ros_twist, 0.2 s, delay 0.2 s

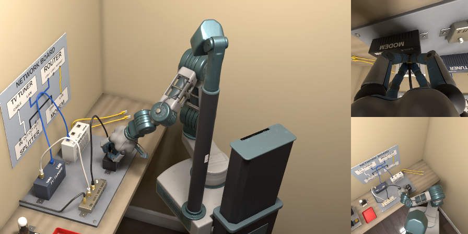R 316 301 90, 53 25 -81, 21 89 41, 14, tips 0 -17 157, 17 0 157, 0 16 157, -15 0 156. Base. Camera -910 912 1312, 64 -47 -61, -55 -83 7

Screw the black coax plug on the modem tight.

twist: {linear: {x: 0.006, y: -0.003, z: 0.008}, angular: {x: 0.00, y: 0.00, z: 0.91}}
gripper: {position: 0.023}
thumb: {thumb_x: 0.000, thumb_y: -0.011, thumb_z: -0.001}
index: {index_x: 0.010, index_y: 0.000, index_z: -0.001}
middle: {middle_x: 0.000, middle_y: 0.010, middle_z: -0.001}
ring: {ring_x: -0.010, ring_y: 0.000, ring_z: -0.001}
cmd_vel: {linear: {x: 0.000, y: 0.000}, angular: {z: 0.00}}
